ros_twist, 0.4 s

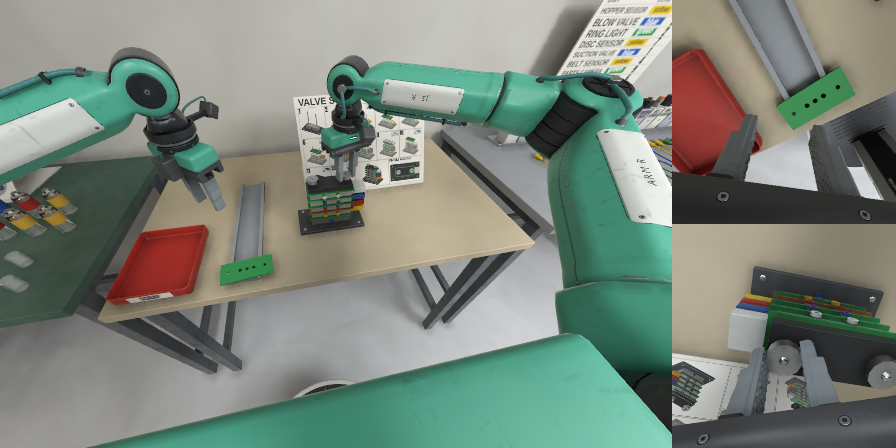R 610 -133 160, 0 0 -100, -36 93 0, 27. L 525 172 195, 0 0 -100, -62 -79 0, 44. Base. Camera 134 -15 498, 67 -13 -73, -19 -98 0

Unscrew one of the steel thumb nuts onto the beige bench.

right_twist: {linear: {x: 0.000, y: 0.000, z: 0.000}, angular: {x: 0.00, y: 0.00, z: 0.03}}
right_gripper: {position: 0.039}
left_twist: {linear: {x: 0.000, y: 0.000, z: 0.000}, angular: {x: 0.00, y: 0.00, z: 0.00}}
left_gripper: {position: 0.044}
cmd_vel: {linear: {x: 0.000, y: 0.000}, angular: {z: 0.000}}
